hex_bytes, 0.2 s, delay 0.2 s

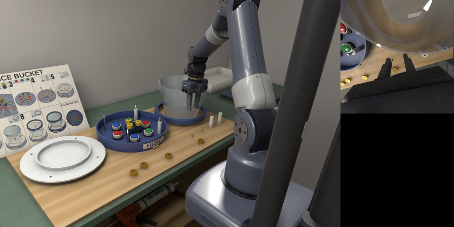R 119 455 1058, -1 100 0, 77 1 64, 35. Base. Camera 583, 2 42 91, 100 -4 0

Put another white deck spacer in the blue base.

7399948887FF7FC7ACAF2800800800
